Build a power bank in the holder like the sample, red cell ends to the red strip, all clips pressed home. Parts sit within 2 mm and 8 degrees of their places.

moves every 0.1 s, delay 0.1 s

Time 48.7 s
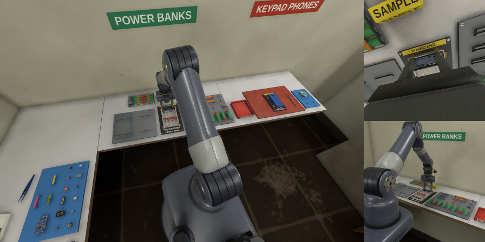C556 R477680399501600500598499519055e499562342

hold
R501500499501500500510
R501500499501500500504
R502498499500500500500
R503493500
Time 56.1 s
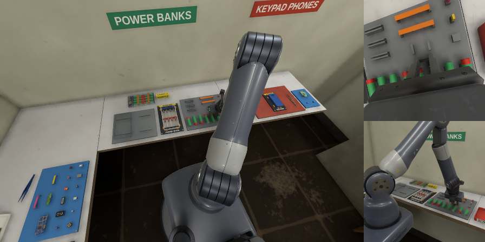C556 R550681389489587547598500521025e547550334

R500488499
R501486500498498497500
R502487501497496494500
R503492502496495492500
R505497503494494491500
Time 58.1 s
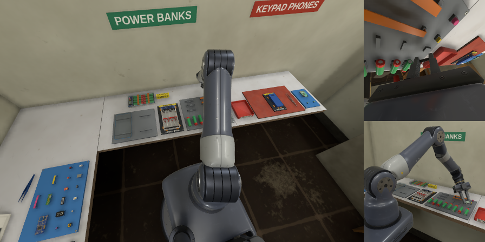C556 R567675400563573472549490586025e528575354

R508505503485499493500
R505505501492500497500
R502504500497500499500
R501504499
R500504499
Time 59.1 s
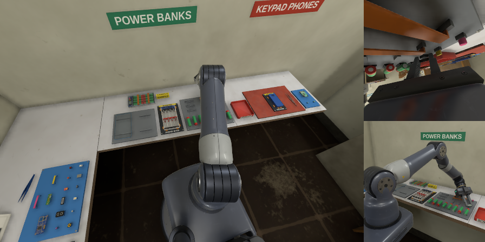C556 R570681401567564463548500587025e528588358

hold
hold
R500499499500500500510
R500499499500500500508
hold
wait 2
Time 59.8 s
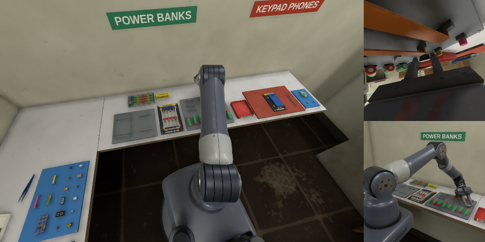C556 R569681401567564463548500587033e528588358

R500496500
R500490500
R501487499501499502500
R501489499503498505500
R501492499507498513500
R501496499511497522500
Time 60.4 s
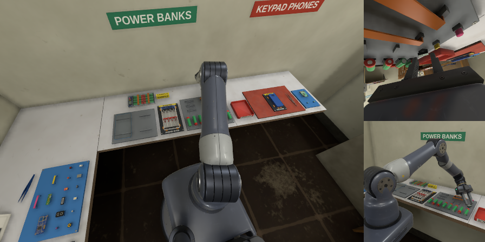C556 R570676401564569466547500588033e530579355

R501498498515497529500
R500500498517499534500
R501499499517502533500
R501499500515504529500
R500499500511503521500
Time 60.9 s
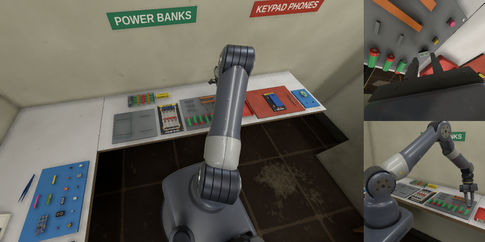C556 R570676401517598491546500589033e546561343

R500499499506502512500
R500499499
hold
R500499499500500501500
hold
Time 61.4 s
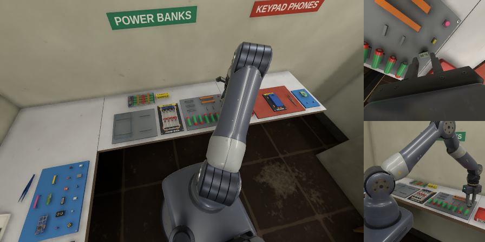C556 R570676401501600499549500587033e550560341

R500500499
hold
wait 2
R499499499
hold
hold
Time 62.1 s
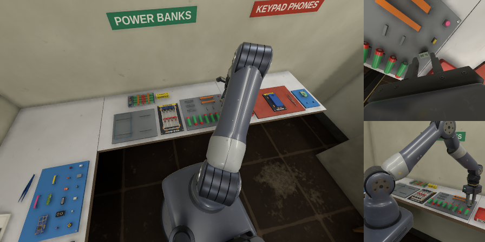C556 R570676401500600499549501587033e550560341

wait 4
R499502500
R498505500
R499507500
R500507500
R500507499
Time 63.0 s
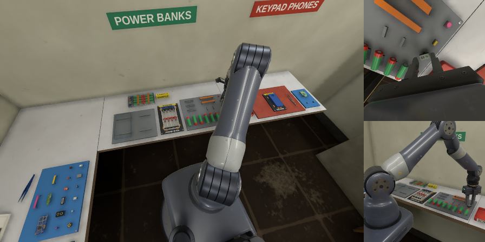C556 R569678401500600499549501587033e550562343

R500505499
R500503499
hold
R500500499
R500500499500500499484
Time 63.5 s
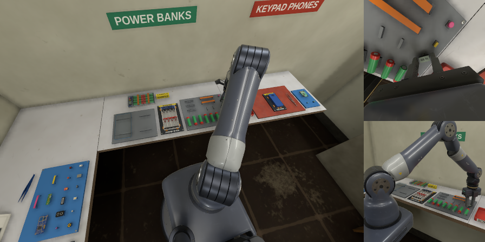C556 R569681401500600499549501587033e550563343

hold
R499499499500500500500
hold
hold
hold
R500495500
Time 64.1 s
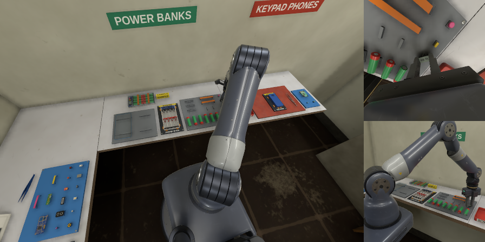C556 R569681401501600499549500587025e550563343

R499491500
R494486499500501500500
R487484498500503500500
R473489497500507500500
R459495497500511500500
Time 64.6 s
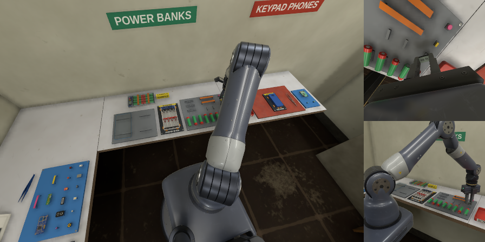C556 R565675401501600499552500585025e545558341

R448498496500514500500
R443499496500515500500
R440500495500515501500
R440499496500516501500
R441499495500516500500
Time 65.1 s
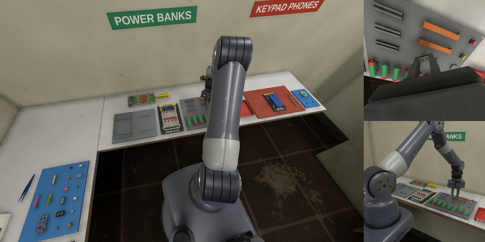C556 R539675399501600499571500571025e532555341

R441499495500516500500
R439499495500516501500
R441499496500515501500
R441500496500515501500
R441500496500516501500
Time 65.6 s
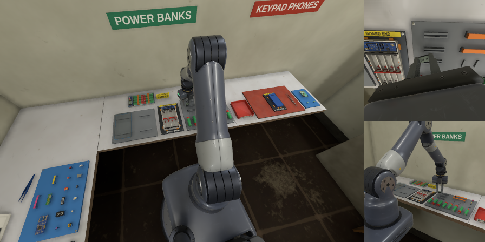C556 R503674398501600499590500544025e511555340

R443500495500516500500
R448500496500514500500
R462503497500510501500
R475505498501507501500
R488505498
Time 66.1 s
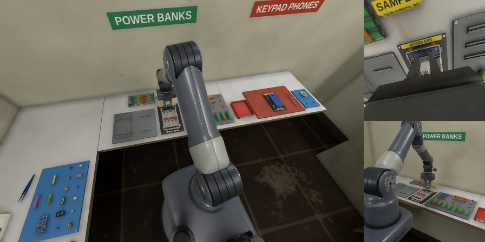C556 R476676396501600499598499521025e498559339

R496503499500501500500
hold
hold
hold
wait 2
R502499500
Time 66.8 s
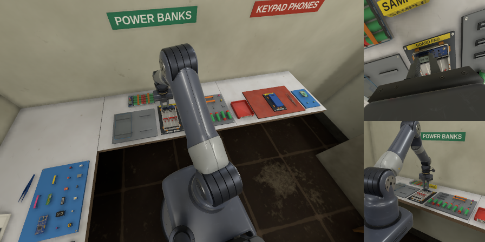C556 R474677396501600499598499519025e497560339

R503499500
R502499499
hold
hold
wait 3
R500501500
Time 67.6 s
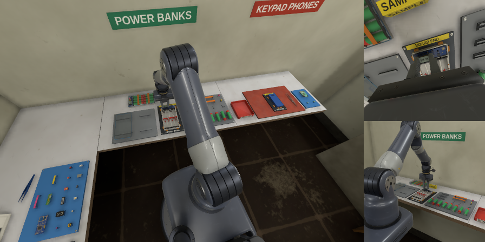C556 R474677396501600499598499519025e498560339

R500503500
R500505499
R501505499
R501503499
R501501499
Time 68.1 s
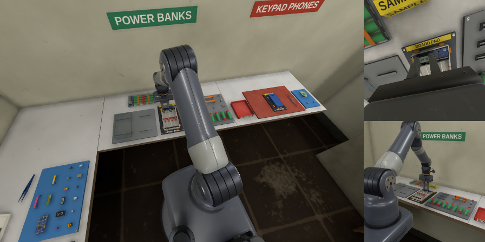C556 R474679396501600499598499519025e497562340

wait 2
R501501499
R501504500
R501507500
R501511499
R501513499
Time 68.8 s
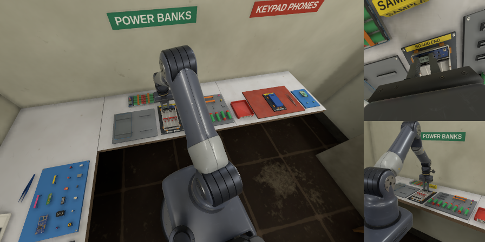C556 R474680397501600499598499519025e497562341

R501515499
hold
hold
R501512499
R501508499
R501504499
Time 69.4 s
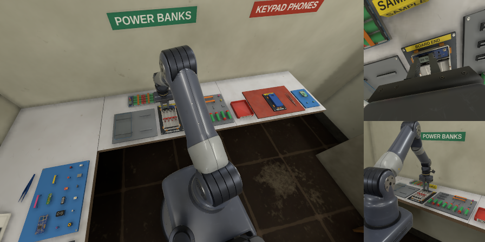C556 R474680397501600499598499519025e497562341

R501501499
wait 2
R501503499
R501505499
R501509499
R501513499
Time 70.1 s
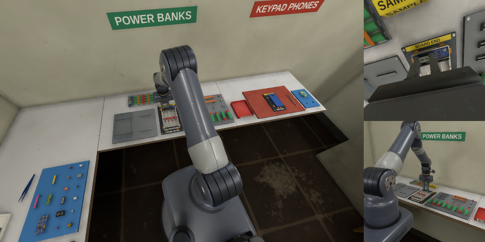C556 R474680397501600499598499519025e497562341

R501516499
R501518499
hold
hold
R501514499
R501510499
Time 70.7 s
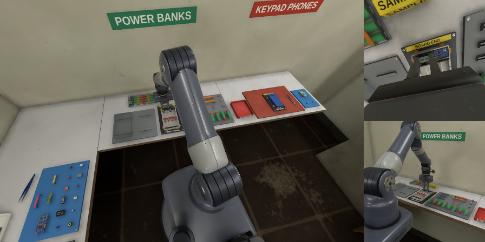C556 R474680397501600500598499519025e497562341

R501505499
R501501499
hold
hold
R501499499
R501497499
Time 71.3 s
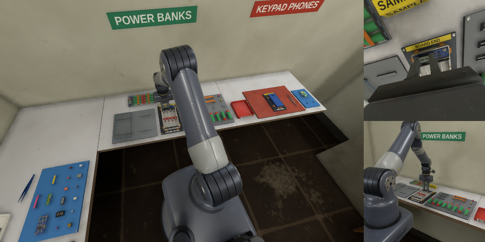C556 R474679396501600499598499519025e497562340

R501495500
R501494500
R500494500
R500495499
hold
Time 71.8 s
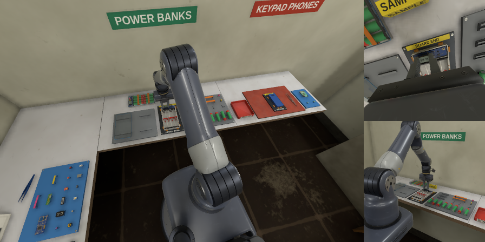C556 R474677396501600499598499519025e498560339

hold
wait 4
R501501500
R501503500
R501505499
R501505499
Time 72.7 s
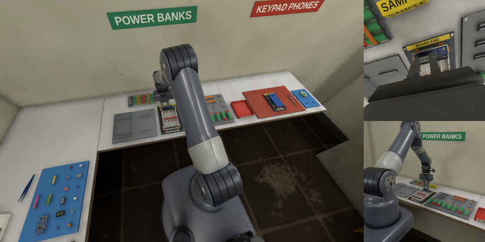C556 R474678396501600499598499519025e497561340

R501504499
hold
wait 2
R500502499
R501504499
R501508499
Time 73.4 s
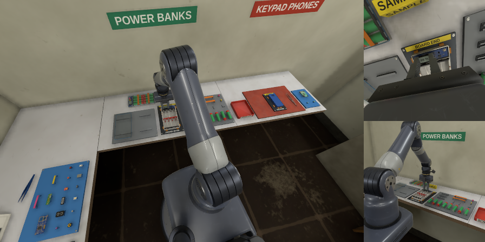C556 R474680397501600499598499519025e497562341

R501512499
R501515499
R501517499
hold
hold
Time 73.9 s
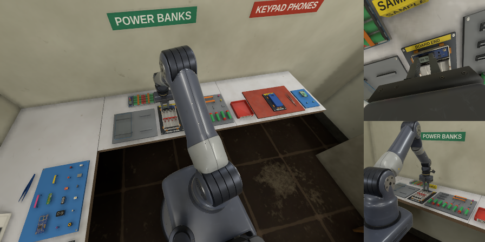C556 R474680397501600500598499519025e497562342

R501513499
R501509499
R501505499
R501502499
R501501499
hold
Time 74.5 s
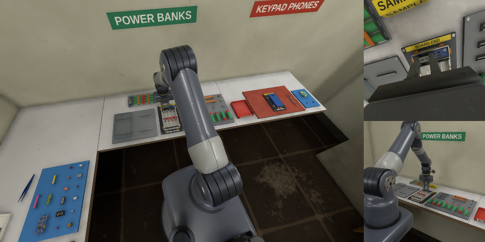C556 R474679396501600499598499519025e497562340

hold
R501503499
R501506499
R501510499
R501515499
R501518499
R501520499
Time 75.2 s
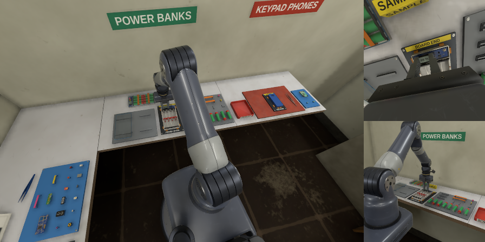C556 R474680397501600500598499519025e497562342

hold
hold
R501516499
R501511499
R501506499
R501502499
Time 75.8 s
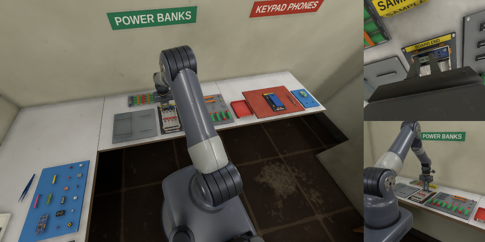C556 R474680397501600499598499519025e497562341

R501501499
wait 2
R501500499
R501499499
hold
R501498500
hold
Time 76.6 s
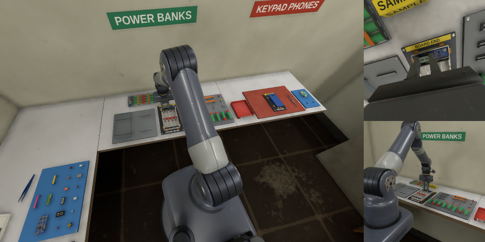C556 R474679396501600499598499519025e497562340

hold
R501499499
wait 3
R501500499
R501501499
hold
hold
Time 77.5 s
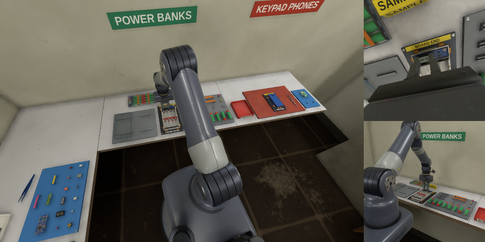C556 R474680396501600499598499519025e497562340

R501500500
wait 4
R501500499500500500510
R501500499500500500506
hold
hold
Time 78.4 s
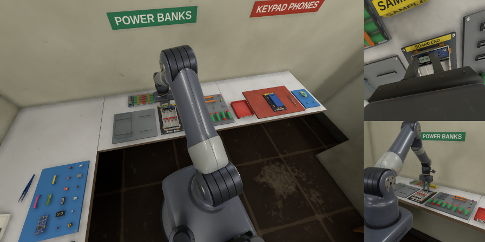C556 R474680396501600499598499519031e497562340

R501499499
R501498500
R500497500500500501486
hold
hold
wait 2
